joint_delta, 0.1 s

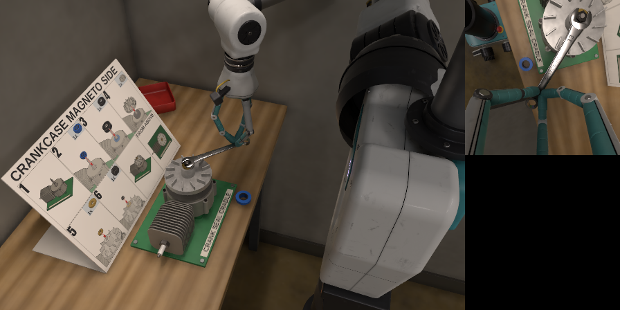R joints -40 94 30 132 -95 79 -92, 301 -314 163, 2 2 -100, 73 -69 0, 1, tips 0 -12 197, 2 2 198, -4 2 198. Torso joints 434. Base. Camera 81 346 815, 23 -67 -71, -94 -33 0

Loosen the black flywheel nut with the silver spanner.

R498506500500502493504558t500531486i459475472m542476472 B500500500
